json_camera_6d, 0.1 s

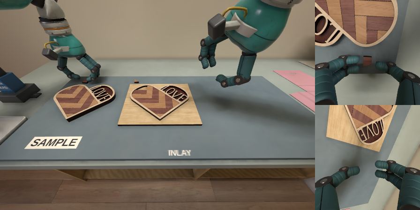R 143 -83 273, -8 42 90, -36 -86 37, 31, tips 0 -25 130, 12 23 131, -12 23 131. L -274 -96 398, -2 70 71, -100 -5 2, 32, tips 0 25 129, 12 -24 131, -12 -24 131. Base. Head 0 45. Camera 238, 0 -71 -71
{"right": {"position": [0.143, -0.083, 0.273], "rotation": [-0.929, 0.295, -0.224, -0.361, -0.857, 0.368], "gripper": 0.031, "thumb": [0.000, -0.025, 0.130], "index": [0.012, 0.023, 0.131], "middle": [-0.012, 0.023, 0.131]}, "left": {"position": [-0.274, -0.096, 0.398], "rotation": [-0.045, 0.710, -0.703, -0.999, -0.046, 0.017], "gripper": 0.032, "thumb": [0.000, 0.025, 0.129], "index": [0.012, -0.024, 0.131], "middle": [-0.012, -0.024, 0.131]}, "base": [0.000, 0.000, 0.000], "head": [0.000, 0.787]}

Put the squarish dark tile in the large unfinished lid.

{"right": {"position": [0.203, -0.085, 0.262], "rotation": [-0.867, 0.438, -0.238, -0.498, -0.784, 0.370], "gripper": 0.031, "thumb": [0.000, -0.025, 0.130], "index": [0.012, 0.024, 0.131], "middle": [-0.012, 0.024, 0.131]}, "left": {"position": [-0.274, -0.097, 0.397], "rotation": [-0.048, 0.713, -0.699, -0.999, -0.049, 0.018], "gripper": 0.032, "thumb": [0.000, 0.025, 0.129], "index": [0.012, -0.025, 0.131], "middle": [-0.012, -0.025, 0.131]}, "base": [0.000, 0.000, 0.000], "head": [0.001, 0.785]}
